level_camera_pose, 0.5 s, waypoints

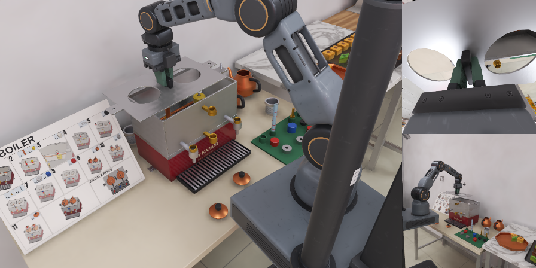R -133 525 906, 1 100 0, 75 0 67, 14. Base. Camera 1604, -3 63 77, 100 5 0
R467631477501600500575500567014 B500500500

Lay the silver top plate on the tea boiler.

R477637498500600500574500567000
